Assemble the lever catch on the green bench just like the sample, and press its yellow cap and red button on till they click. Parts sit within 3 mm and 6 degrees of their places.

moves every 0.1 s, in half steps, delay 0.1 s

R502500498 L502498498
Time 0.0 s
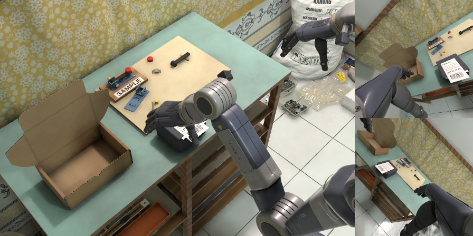C551 R589691459500600500415500553096t515488623i521606624m504606625r487607622l472604602e656702436 L500702406500600500585500447096t515512623i521394624m504394625r487393622l472396602e559701345

Lm500502500
Li498500500m500519499r500511501l500502501
R500498498 L500500498i496500500m500544485r500542494l502524507
Li495500500m501556462r502564467l506554496
Lm502542456r503552448l507562468
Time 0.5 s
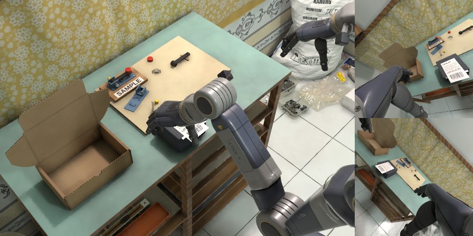C551 R589691459500600499415500553096t515488623i521606624m504606625r487607622l472604602e656702436 L500702406500600500585500447087t515512623i518395624m504426618r487421620l473410608e559701345

Li498500500m502519468r502525456l504539454
Ll502512462
Lm501501493
Lm500500495r500499495l501500494
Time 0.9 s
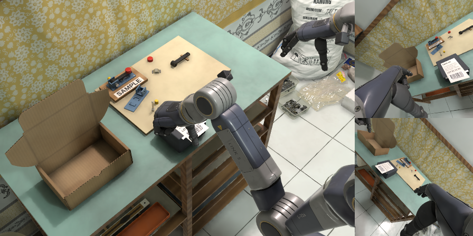C551 R589691459500600499415500553096t515488623i521606624m504606625r487607622l472604602e656701436 L500702406500600500585500447072t515512623i516395624m506457579r490461571l478461563e559701345

Rm500498500 Lr500500498l500500498
Ri498500500m500481499r500489501l500498501 Lr500500498l500500499
Ri496500500m500456485r500458494l502476507 Lr500500498
Ri495500500m502444462r502436467l506446496 Lr500500498
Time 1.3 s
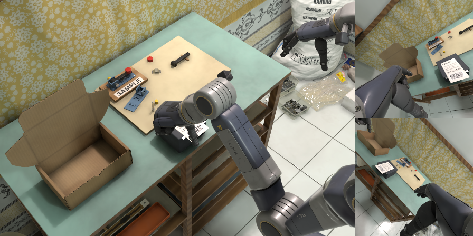C551 R589691459500600499415500553096t515488623i520606624m504595625r487600622l472603603e656702436 L500702406500600500585500447072t515512623i516395624m506456574r490460568l479461560e559701345

Rm502458456r503448447l507438468
Ri498500500m502481468r502475456l504461454 Lr500500499
Rl502488462
Rm500499493
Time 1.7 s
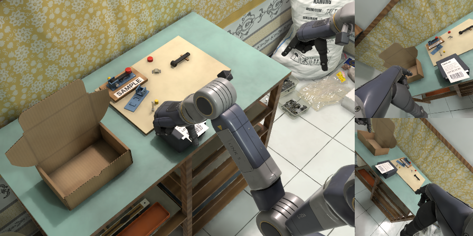C551 R589691459500600499415500553071t515488623i516604624m506544580r490539572l478538570e656702436 L500702406500600500585500447072t515512623i516395624m506456574r490460566l479461560e559701345

Rm500500495r500501495l501500494 Lt500499500i500501500
Rr500500498l500500498 L508496494t500491501i499509501
Rr500500498 L518494491t500489501i500511501
Rr500500498 L536492483t500485501i500516501
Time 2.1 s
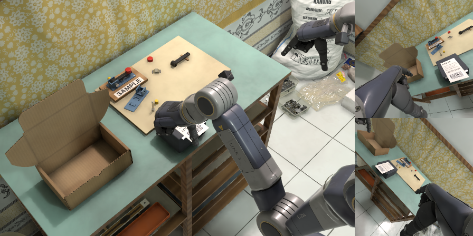C551 R589691459500600499415500553072t515488623i516605624m506544574r490539568l479539560e656702436 L501702405500600500585500447064t515507624i515400625m506456574r490460566l479461560e560701345

Rr500500498 L555490474t500487500i500514500
Rr500501499 L571490468t500487500i500513500
Rr500501499 L581494462t500487500i500513500
L579502462t500487500i500513500
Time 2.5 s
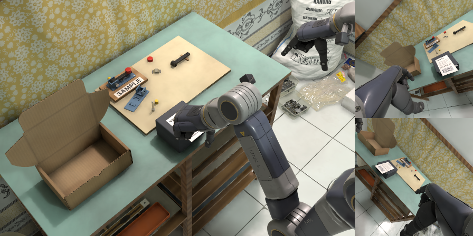C551 R589691459500600499415500553072t515488623i516605624m506544574r490540567l478539560e656702436 L514700400500600500585500447039t515491624i515418625m506456574r490460566l479461560e565703341

L571508466t500489500i500512500
L557508474t500491500i500506500
L539508481t500492500i500504500
L520506491t500499500i500504500
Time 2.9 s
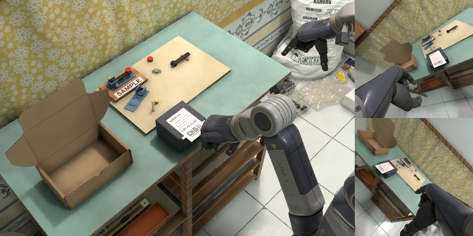C551 R589691459500600499415500553072t515488623i516605624m506544574r490540566l478539560e656701437 L529702394500600500585500447020t515478624i515430625m506457574r490460566l479461560e575706332

Lt501487497i502517496m500500498r500499498l500500498
Lt500497499i500503499m500500501r500499500l501500500
Lt501485496i501512496m500500498r500499498l500500498
Lt499505501i498493502m500500501r500500501l500500501
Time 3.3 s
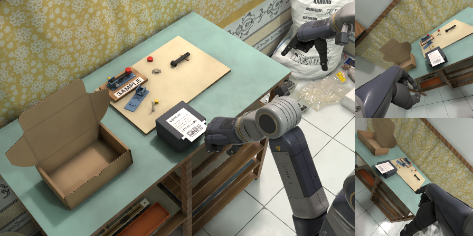C551 R589691459500600499415500553072t515488623i516605624m506544574r490540566l478539560e656701437 L530702393500600500585500447007t516470623i516439623m506457574r490460565l479461559e577707331

L502498496t500504502i499494502
B501500500
Lt500503501 B508500500
B519500500
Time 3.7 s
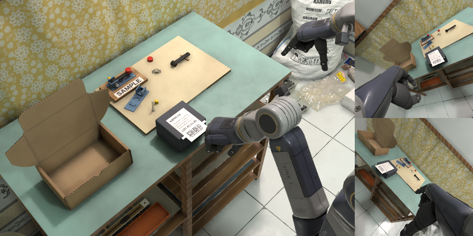C551 R589691459500600500415500553072t515488623i516605624m506544574r490540566l478539560e656701437 L530702393500600500585500447012t515473624i515434625m506456574r490460566l478461559e576707331

B531500500
B541500500
B549500500
B552500500
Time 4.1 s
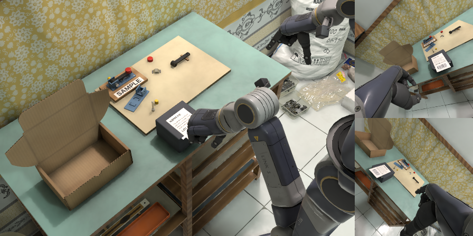C551 R576691467500600500415500553072t515488623i516605624m506544574r490540566l478539560e646701443 L517702401500600500585500447013t515473624i515434625m506456574r490460566l478461560e566707337

B551500500
R504498496 B547501500
B540501500
B531500500
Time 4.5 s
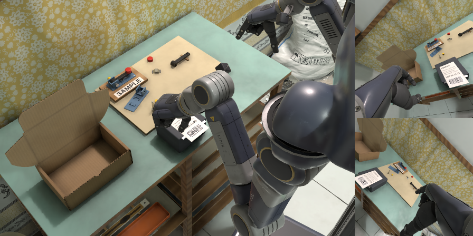C551 R557692479500600499415501553072t515488623i516605624m506544574r490540566l478539560e627701455 L498702413500600500585499447013t515473624i515434625m506456574r490460566l478461560e547707349

B519500500
B507500500
hold
hold
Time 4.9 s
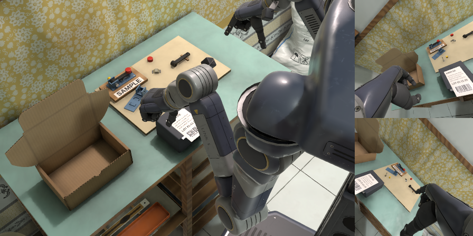C551 R551691483500600499415500553072t515488623i516605624m506544574r490540566l478539560e619702459 L492702416500600500585499447013t515473624i515434625m506456574r490460566l478461560e539707354

hold
hold
hold
hold
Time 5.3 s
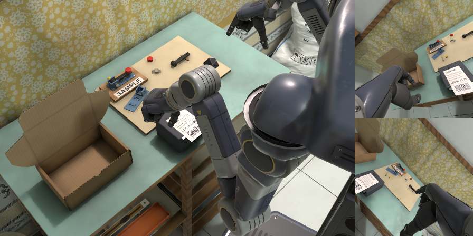C551 R552691482500600499415500553072t515488623i516605624m506544574r490540566l478539560e619701460 L493702416500600500585500447013t515473624i515434625m506456574r490460566l478461560e539707354

hold
L504498496
hold
R500500498
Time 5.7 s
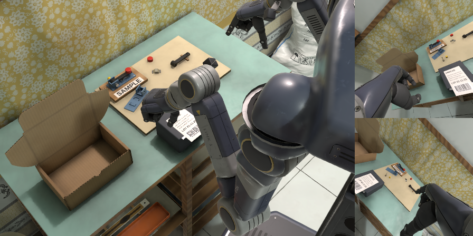C551 R552691482500600500415500553072t515488623i516605624m506544574r490540566l478539560e619702460 L493702416500600500585500447013t515473624i515434625m506456574r490460566l478461560e539707354

R500510500e500510502 L500510498e500510502
R500524498e500524502 L500524498e500524500
R502538498e500538496 L502538498e500536498
R502548498e497548480 L502548498e504542494
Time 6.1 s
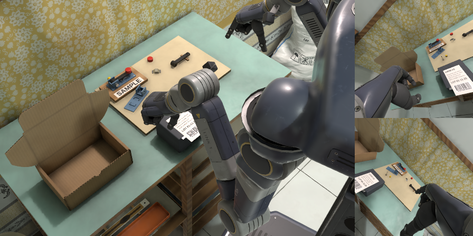C551 R551695482500600499415500553072t515488623i516605624m506544574r490540566l478539560e619704459 L493706416500600500585500447013t515473624i515434625m506456574r490460566l478461560e539709354

R502550498e497548478 L500550498e506542494
R502542496e498542494 L500542498e502540498
R502538498e500540502 L502538498e500540500
R500538498e500540502 L502538498e500540502
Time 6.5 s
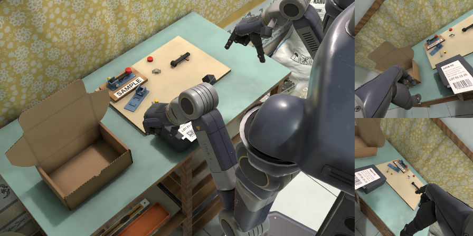C551 R552706482500600499415500553072t515488623i516605624m506544574r490540566l478539560e619714456 L493717416500600500585500447013t515473624i515434625m506456574r490460566l478461560e540718353

R500540498e500540500 L500538498e500540500
R502538498e500540502 L500538498e498540502
R502532498e503536518 L502532498e494540506
R502520498e505524532 L502520498e490532510
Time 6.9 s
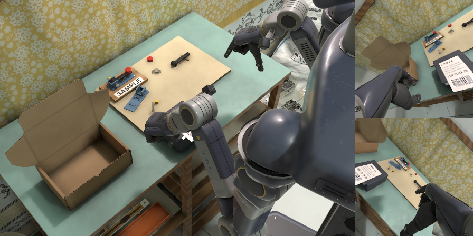C551 R552715482500600499415500553072t515488623i516605624m506544574r490540566l478539560e618723456 L493725416500600500585500447013t515473624i515434625m506456574r490460566l478461560e540727353

R502506498
hold
hold
hold
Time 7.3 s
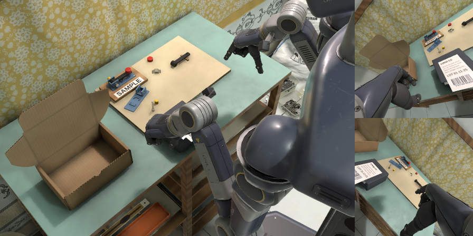C551 R552716482500600500415500553072t515488623i516605624m506544574r490540566l478539560e619726460 L493727416500600500585500447013t515473624i515434625m506456574r490460566l478461560e539731354

hold
R488504502t500506502i499494502 Lt500497500i500501500
R472510503t500512501i499489501 Lt500493499i500505499m500500499r500500499l501500499
R450518505500498500500i500488501 Lt500497500i500502500m499500500r501500500l501500500
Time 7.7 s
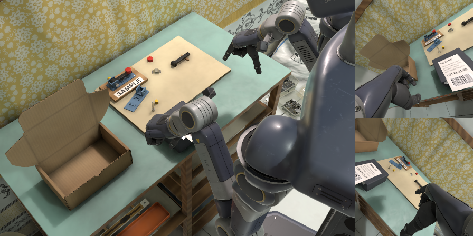C551 R550717483500600499415500553068t515490624i515603625m506544574r490540566l478539560e619726460 L493727416500600500585500447012t515472624i515434625m506456574r490460566l478461560e539731354

R432524508t500511500i500489500 Lt500494499i500506499m500500499r500500499l500500499
R420526510502498500500t500511500i500489500 Lt500503501i500498501m500500501r500500501l500500501
R414528512t500513500i500488500 Lt500503500
R410530511500498502500t500512500i500488500e463482547
